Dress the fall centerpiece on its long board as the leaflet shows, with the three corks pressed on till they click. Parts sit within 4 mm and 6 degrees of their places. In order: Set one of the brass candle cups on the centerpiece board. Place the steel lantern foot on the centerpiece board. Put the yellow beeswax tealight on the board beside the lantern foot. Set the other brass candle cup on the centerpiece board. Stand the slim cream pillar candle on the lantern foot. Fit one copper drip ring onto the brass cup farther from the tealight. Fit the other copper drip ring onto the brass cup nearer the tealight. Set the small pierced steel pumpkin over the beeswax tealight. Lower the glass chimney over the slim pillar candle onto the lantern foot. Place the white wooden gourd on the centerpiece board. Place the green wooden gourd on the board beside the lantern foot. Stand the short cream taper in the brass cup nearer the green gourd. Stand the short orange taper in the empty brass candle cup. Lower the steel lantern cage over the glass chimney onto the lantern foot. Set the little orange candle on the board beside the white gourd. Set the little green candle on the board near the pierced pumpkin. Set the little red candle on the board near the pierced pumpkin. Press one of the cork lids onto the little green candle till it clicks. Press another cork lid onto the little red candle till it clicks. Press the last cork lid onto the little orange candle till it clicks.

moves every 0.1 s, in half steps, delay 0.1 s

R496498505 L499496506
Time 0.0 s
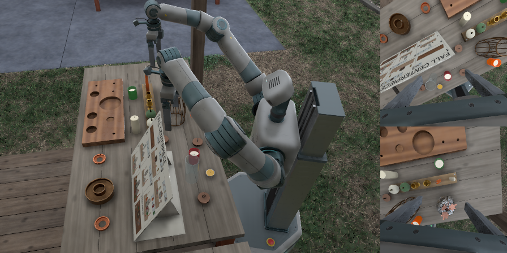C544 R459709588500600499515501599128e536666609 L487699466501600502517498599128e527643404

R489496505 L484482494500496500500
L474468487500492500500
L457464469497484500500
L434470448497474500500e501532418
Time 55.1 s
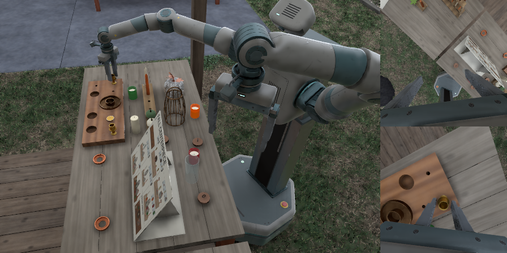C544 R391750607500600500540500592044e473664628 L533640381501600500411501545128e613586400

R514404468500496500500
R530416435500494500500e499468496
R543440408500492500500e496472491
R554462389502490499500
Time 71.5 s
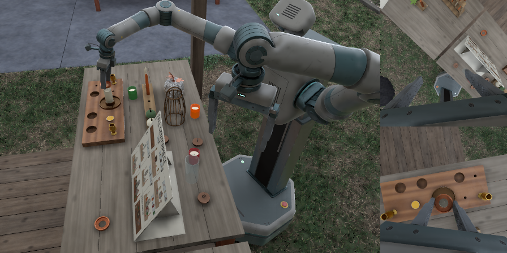C544 R394729563479598503514500599055e472652624 L533640381501600500411501545128e613586400

R489508637
R488514636
R490524632
R489534623
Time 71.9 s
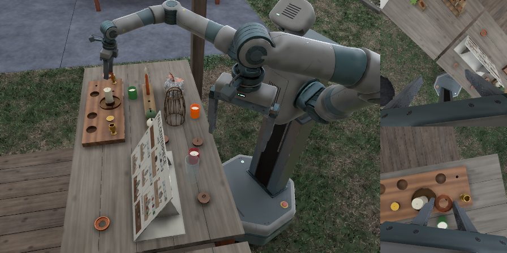C544 R392730586480598503514500599055e479657635 L533640381501600500411501545128e613586400

R491540602
R491544577
R494540551
R495530528
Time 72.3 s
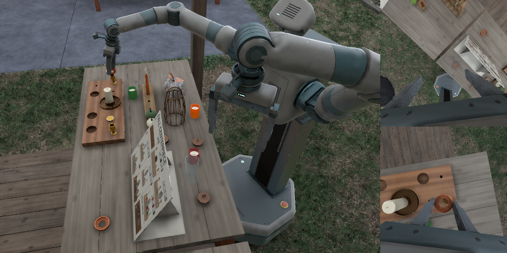C544 R391737603480598503514500599055e483661640 L533640381501600500411501545128e613586400

R498516514
R497506507
hold
hold
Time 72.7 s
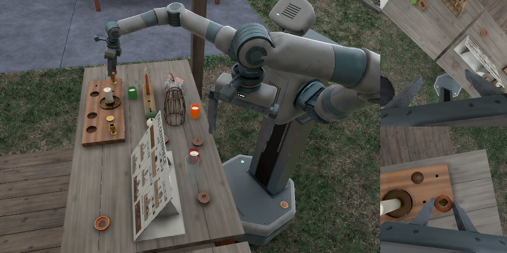C544 R391741606479598503515500599055e484662641 L533640381501600500411501545128e613586400

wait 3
R493496507
hold
R492496506
hold
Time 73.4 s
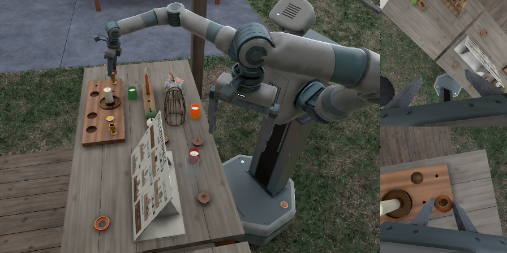C544 R391742607479598503514500599055e484662641 L533640381501600500411501545128e613586400

hold
hold
R499500508
R500504507
R500508507
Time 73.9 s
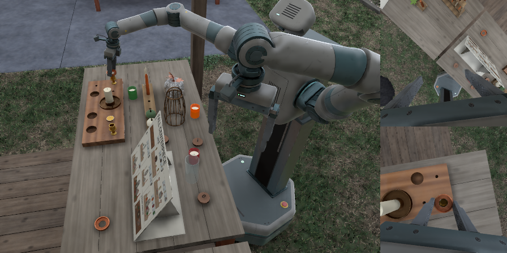C544 R390742607479598503514500599055e483662641 L533640381501600500411501545128e613586400

R499510506
R498516504
R498520504
R496524505
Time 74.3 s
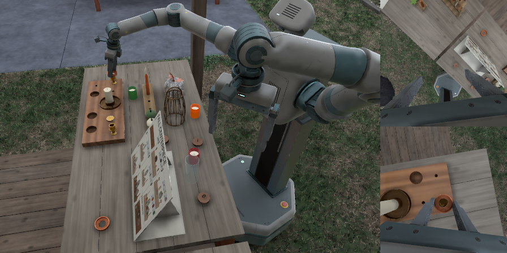C544 R391744607479598503515500599055e483663641 L533640381501600500411501545128e613586400

R496526505
R497526507
R498524504
R498516504
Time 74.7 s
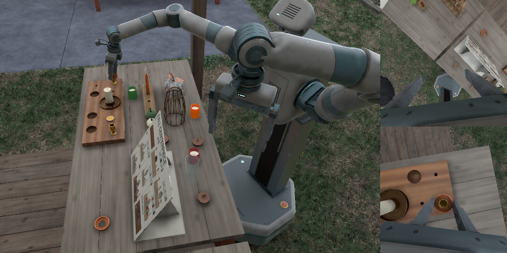C544 R391748607479598503514500599055e483664640 L533640381501600500411501545128e613586400

hold
R496500505
hold
hold
R496500505500500500518
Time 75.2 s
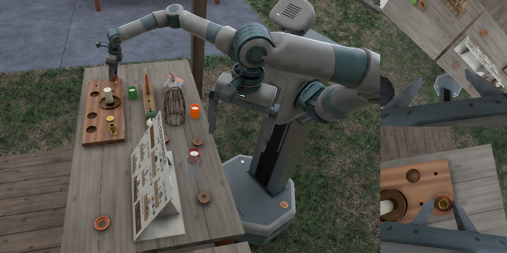C544 R391751607479598503514500599055e483664640 L533640381501600500411501545128e613586400

hold
hold
hold
R496482505e481490477
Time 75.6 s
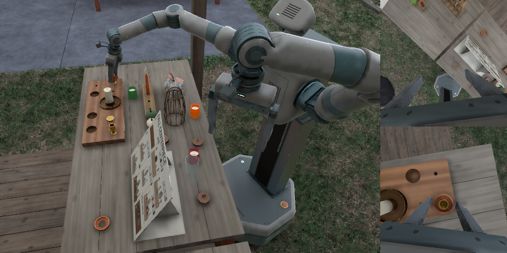C544 R391751607479598503514500599073e483664640 L533640381501600500411501545128e613586400

R498458504e479484478
R502426496499502498500
R510396486
R519380467500504497500
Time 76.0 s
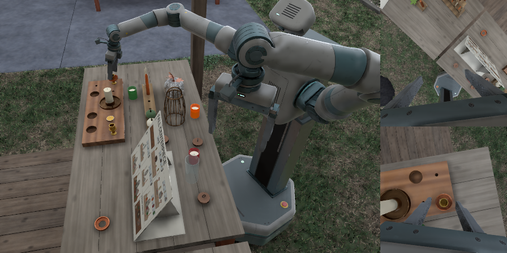C544 R391743606480598503515500599073e483663641 L533640381501600500411501545128e613586400

R530378449500508497500
R541388430501510494500
R547400418501510494500
R553412409499510496500e467456457
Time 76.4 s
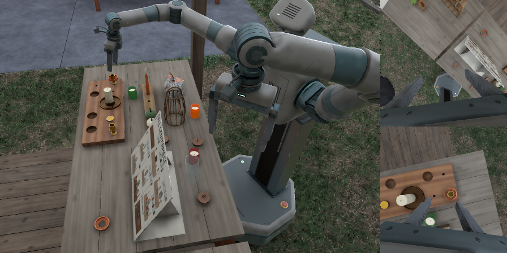C544 R397724596481598504519500598073e485659642 L533640381501600500411501545128e613586400

R559420403498512494500
R562428397498512494508
R565434394500514493500
R567442390497514492516
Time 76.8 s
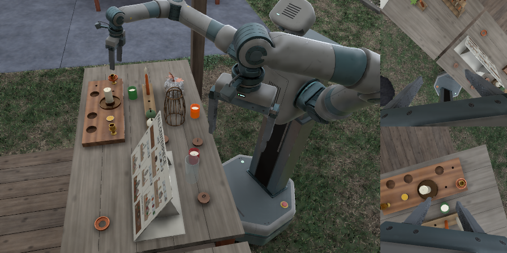C544 R407711579484599504526500597081e483654639 L533640381501600500411501545128e613586400

R568446388497514492500
R568450388497512492509e446444409
R569454386497512492500e445440401
R570458385497514492510e443436388
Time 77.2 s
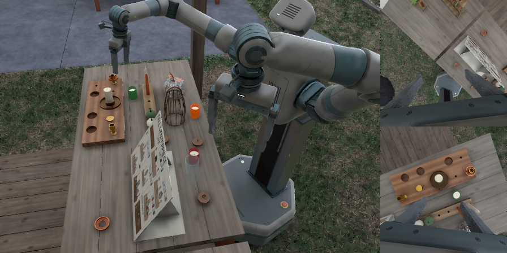C544 R419702559487599505533500594100e479647633 L533640381501600500411501545128e613586400

R570462385497514492500e444440383
R570466385497514492510e445444377
R569468383497514492500e446444367
R569470383495514493508e448446360
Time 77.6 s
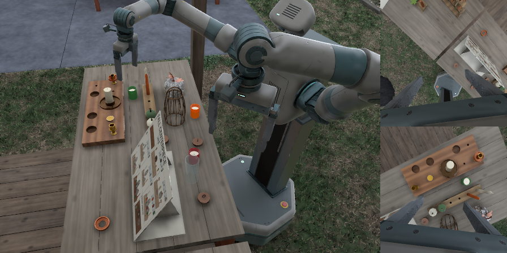C544 R431696539491600504541500591120e474639623 L533640381501600500411501545128e613586400

R571472382497514495500e453446352
R572476383497514495500
R571478382495514493500
R571480382495514493500
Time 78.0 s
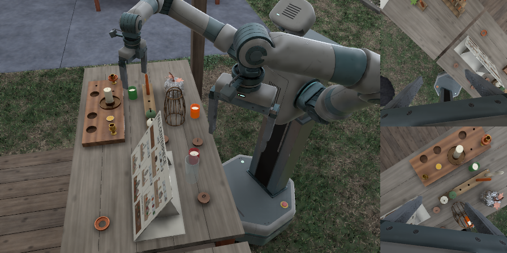C544 R444693518495600503548500587128e470630609 L533640381501600500411501545128e613586400

R571482382495514493500e467464325
R571486382495514493500e474466320
R569488383495514493500e480470318
R565490394495512493500e485480325
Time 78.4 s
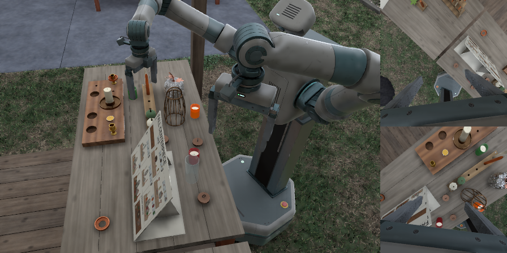C544 R456690497498600502556499583128e467623592 L533640381501600500411501545128e613586400

R555492408495510496500
R543492428496508498500
R530492449496506498500
R518494470
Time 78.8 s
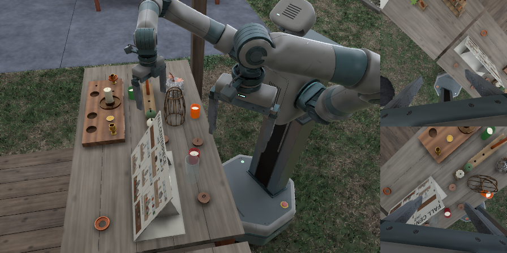C544 R466690480500600500560500580128e467619577 L533640381501600500411501545128e613586400

hold
hold
hold
hold
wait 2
